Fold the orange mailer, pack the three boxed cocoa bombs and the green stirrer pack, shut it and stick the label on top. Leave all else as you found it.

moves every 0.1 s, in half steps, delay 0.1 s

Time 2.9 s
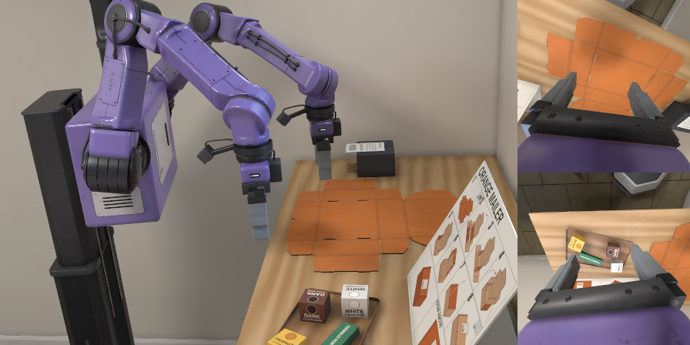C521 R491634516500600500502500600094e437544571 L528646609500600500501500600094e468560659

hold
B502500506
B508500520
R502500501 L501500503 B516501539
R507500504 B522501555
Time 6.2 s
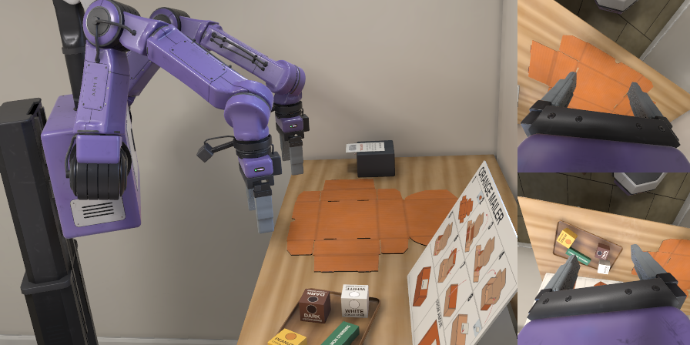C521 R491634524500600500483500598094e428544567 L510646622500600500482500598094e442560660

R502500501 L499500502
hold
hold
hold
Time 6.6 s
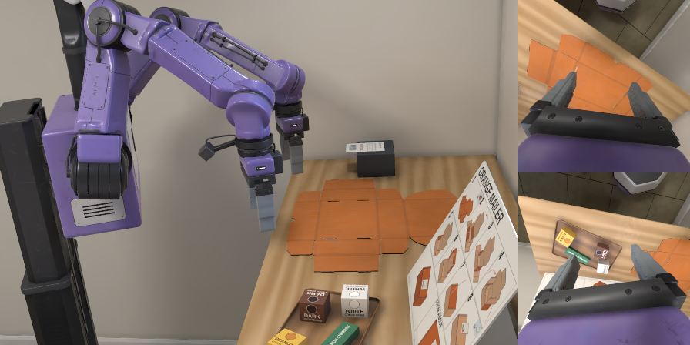C521 R492634524500600500483500598094e428544567 L510646622500600500482500598094e442560660

hold
L502500501
L514494496498506496500
L540480491494520490500e517516522
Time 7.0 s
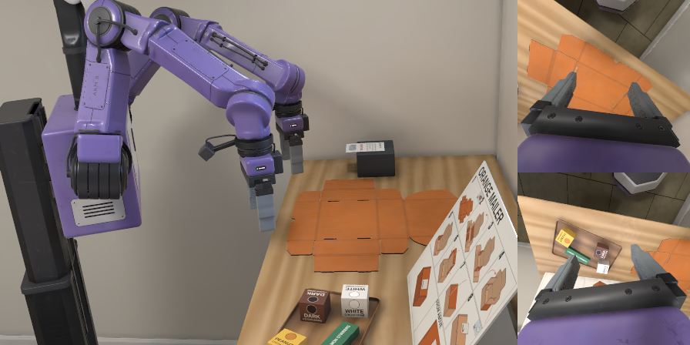C521 R492634524500600500483500598094e428544567 L511646622500600500483500598094e442560660

L581458492489534480500e534532545
L624438510486544469500e548552569
L664424549485546459500e555568585
L686422606489538452500e553584596
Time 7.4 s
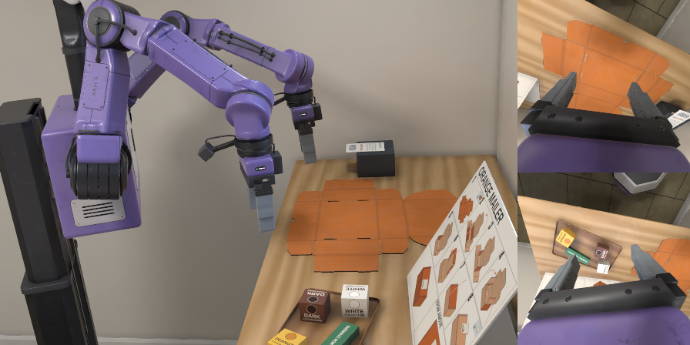C521 R492634524500600500483500598094e428544567 L524639622511599493502507600094e446564666

L688436669496524451500e547592599
L666460719505510456500e535594595
L630486738510498467500e525586581
L586504710511492477500e511564564
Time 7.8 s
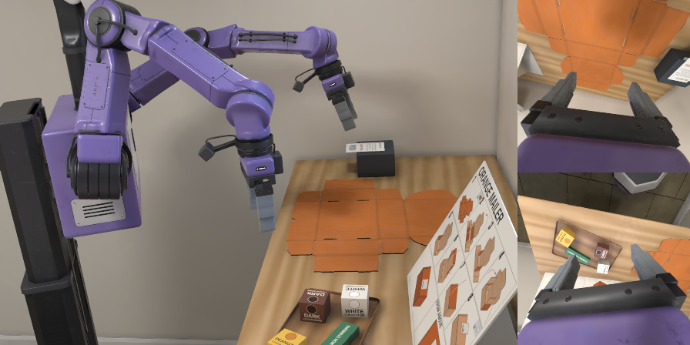C521 R492634524500600500483500598094e428544567 L556629653536593489518505598094e455582684

L547510645e505542542
L521508575
L507502525504498498500
hold
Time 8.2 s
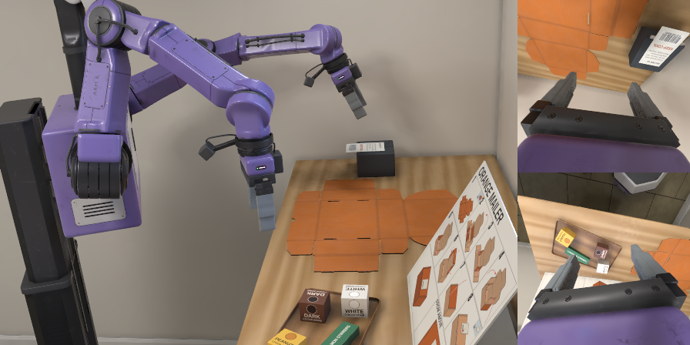C521 R492633524500600500483500598094e428544567 L562630672541591493515501599094e456588689

hold
hold
hold
R501500503
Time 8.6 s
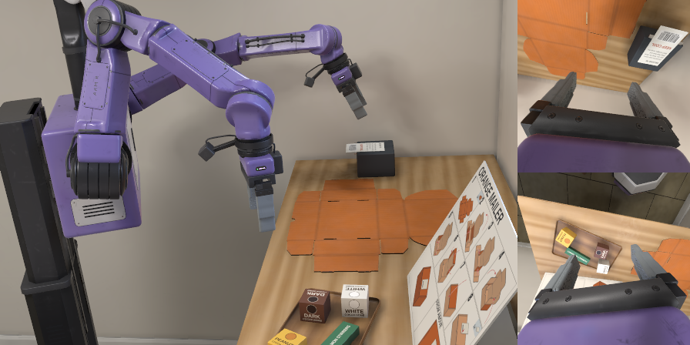C521 R492634524500600500483500598094e428544567 L562630672542591494514500599094e456588689

R500506507500498504500e505502496
R504514516496496511500e512502491
R508524530493494519500e521502484
R512532544490492524500e529502478
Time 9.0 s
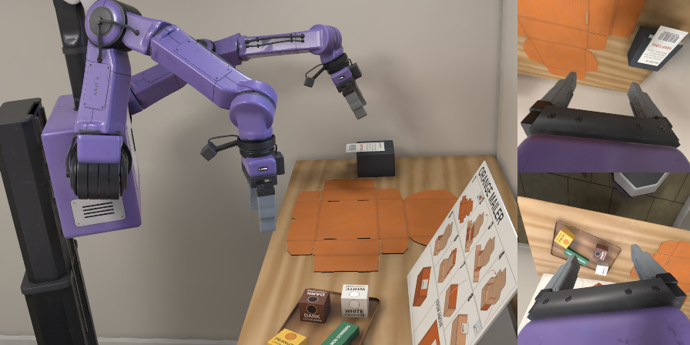C521 R492635526495600498481501598094e430544566 L561630672542591494515500599094e456588689

R518538557487490527500e538502471
R523542571482486527500e545504466
R531540585480484523500e550506462
R541536600478482515500e553510457
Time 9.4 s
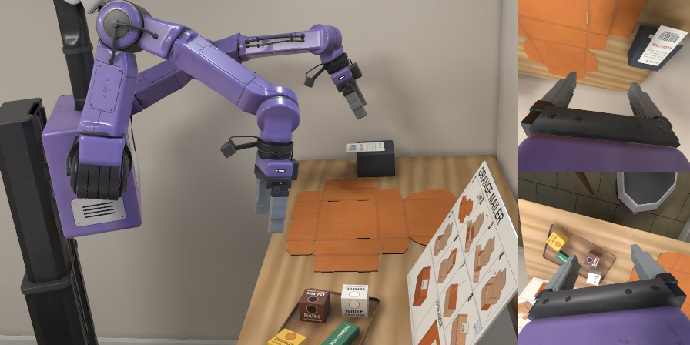C521 R496642537480597488473506596094e437545561 L562630672542591494515500599094e456588689

R552526613478482506500e554514451
R563518627481482493500e559518446
R575504638487486479500e562524441
R595494639495492465500e570534434
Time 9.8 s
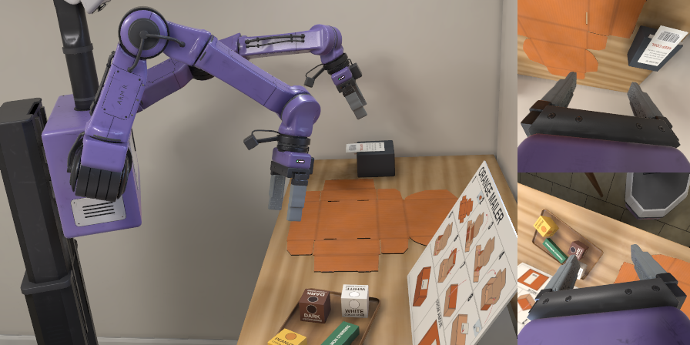C521 R504646554480595475464517592094e444547555 L562630672542591494514500599094e456588689

R623486627505500452500e580548426
R647478606516512445500e586562420
R661468582525524441500e582570418
R661456554531534442500e571572421
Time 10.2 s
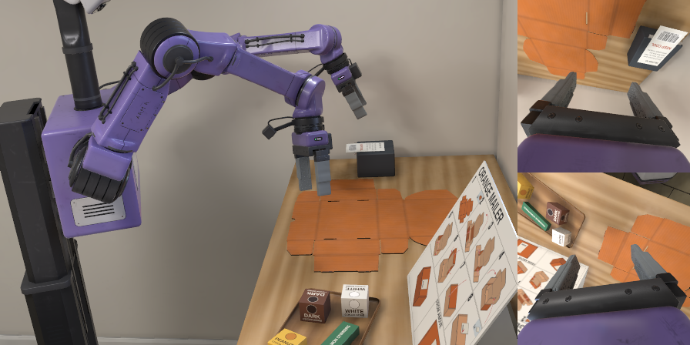C521 R524643575505597477470523593094e457554545 L562630672542591494514500599094e456588689

R652448526532540445500e557570426
R637448499534544450500e543564435
R616452479530542457500e532556445
R594460469524536467500e522546455
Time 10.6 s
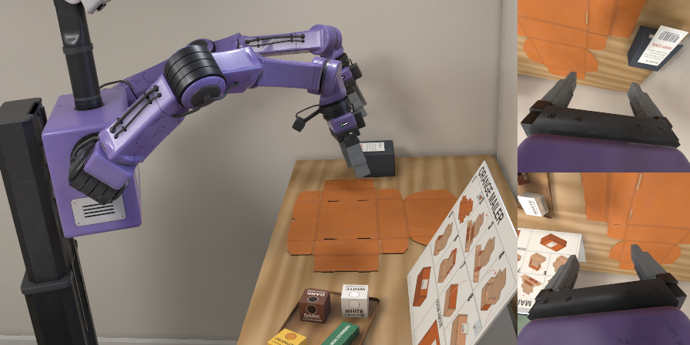C521 R548635580530595490498511599094e468565533 L562630672542591494514500599094e456588689

R565472471516528477500e515534467
R540484479511516485500
hold
R506498497502502497500
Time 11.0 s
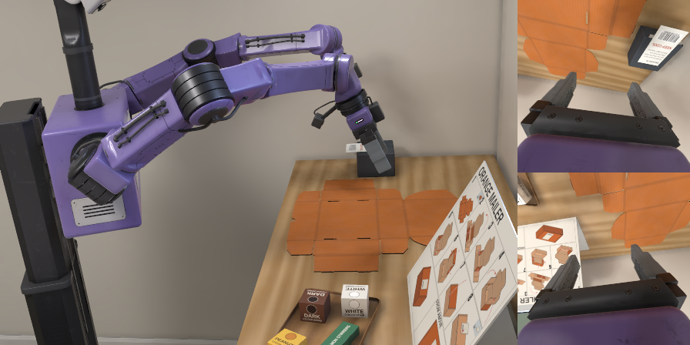C521 R559630575541591494514500599094e471572526 L562630672542591494515500599094e456588689

R500498500
hold
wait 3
R500506500e500506500 L500506500e499506502
R500516500e500516500 L500516500e499516502
